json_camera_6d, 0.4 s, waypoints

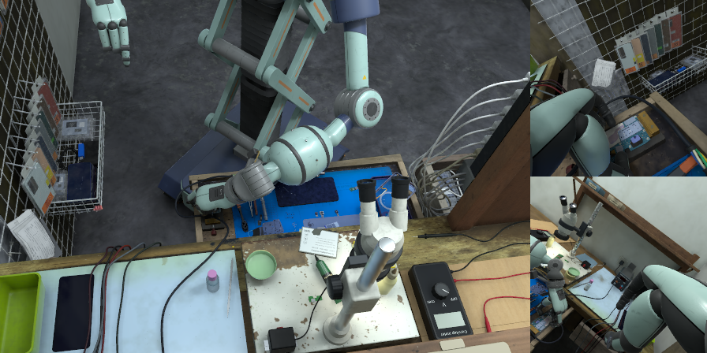R -293 -254 1034, 5 78 63, 33 58 -74, 21, tips 14 22 124, 15 73 125, 6 43 74, -10 40 66. L -136 73 1262, -8 39 92, 99 -4 10, 25, tips 16 -20 106, 17 -75 107, 6 -45 64, -10 -42 58. Camera 1103, 6 -56 -83
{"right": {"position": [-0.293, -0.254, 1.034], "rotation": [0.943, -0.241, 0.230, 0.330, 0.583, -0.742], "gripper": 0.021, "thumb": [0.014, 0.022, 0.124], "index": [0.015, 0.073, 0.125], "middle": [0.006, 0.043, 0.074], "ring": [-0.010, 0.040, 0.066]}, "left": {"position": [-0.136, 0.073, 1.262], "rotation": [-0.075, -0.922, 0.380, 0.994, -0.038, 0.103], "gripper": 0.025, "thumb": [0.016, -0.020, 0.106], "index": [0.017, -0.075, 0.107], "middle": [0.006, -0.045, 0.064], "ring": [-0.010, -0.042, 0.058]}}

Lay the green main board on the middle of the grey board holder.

{"right": {"position": [-0.293, -0.254, 1.034], "rotation": [0.943, -0.241, 0.230, 0.330, 0.583, -0.742], "gripper": 0.021, "thumb": [0.014, 0.022, 0.124], "index": [0.015, 0.072, 0.125], "middle": [0.006, 0.043, 0.074], "ring": [-0.010, 0.040, 0.066]}, "left": {"position": [-0.137, 0.073, 1.262], "rotation": [-0.074, -0.922, 0.381, 0.994, -0.038, 0.103], "gripper": 0.027, "thumb": [0.016, -0.018, 0.106], "index": [0.017, -0.076, 0.107], "middle": [0.006, -0.044, 0.065], "ring": [-0.010, -0.042, 0.058]}}
